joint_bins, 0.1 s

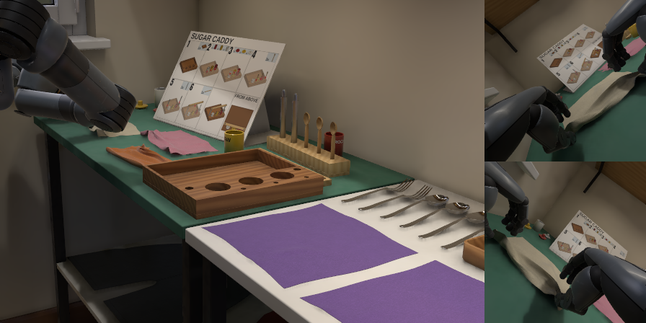R joints 51 9 -80 93 -11 -99 99, 524 127 849, 41 -6 -91, 90 -16 41, 27, tips 17 25 124, 25 68 125, 6 69 125, -15 69 121. L joints 11 80 -38 113 39 -9 33, 586 294 846, 36 -19 -91, -80 44 -40, 28, tips 17 -25 124, 26 -69 124, 6 -69 125, -15 -69 121. Torso joints 601. Base. Camera -591 -1310 1264, 74 61 -29, 64 -77 2

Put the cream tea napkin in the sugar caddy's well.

130 130 134 134 137 125 124 85 128 128 128 128 128 128 128 128 128 128 128 128 143 137 117 133 142 121 125 86 128 128 128 128 128 128 128 128 128 128 128 128 128 128 128 128
